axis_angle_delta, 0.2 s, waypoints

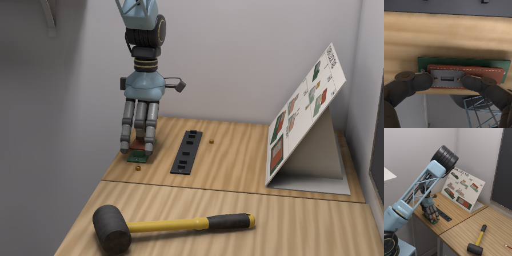R 629 149 32, 0 -2 -100, -32 -95 2, 42, tips 0 -34 157, 30 106 171, 0 31 160, -30 106 171. Camera 405 -1407 604, 21 92 -33, 98 -20 4

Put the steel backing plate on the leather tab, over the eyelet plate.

position: 0.0 0.1 0.1; rotation: -0.82 0.44 -0.37 0.1; gripper: 2.7; thumb: 0.0 0.2 -0.1; index: 0.0 0.0 0.0; middle: 0.0 -0.2 0.0; ring: 0.0 0.0 0.0
